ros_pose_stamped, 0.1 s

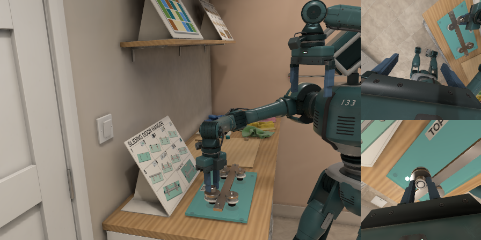R 578 -97 80, 1 1 -100, -96 -29 -1, 29. L 389 148 434, 0 0 -100, 0 -100 0, 110. Base. Camera 1065 803 570, -38 -90 -23, -92 40 -5
right_pose: {position: {x: 0.5780, y: -0.0975, z: 0.0804}, orientation: {x: -0.804, y: 0.595, z: 0.002, w: 0.007}}
right_gripper: {position: 0.0293}
left_pose: {position: {x: 0.3894, y: 0.1482, z: 0.4340}, orientation: {x: 1.000, y: 0.000, z: 0.000, w: 0.000}}
left_gripper: {position: 0.1100}
base: {forward: 0.0000, left: 0.0000, turn_left: 0.000}

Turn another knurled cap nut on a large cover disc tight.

right_pose: {position: {x: 0.5773, y: -0.0983, z: 0.0814}, orientation: {x: -0.629, y: 0.777, z: 0.005, w: 0.003}}
right_gripper: {position: 0.0201}
left_pose: {position: {x: 0.3892, y: 0.1480, z: 0.4341}, orientation: {x: 1.000, y: 0.000, z: 0.000, w: 0.000}}
base: {forward: -0.0001, left: -0.0001, turn_left: 0.000}
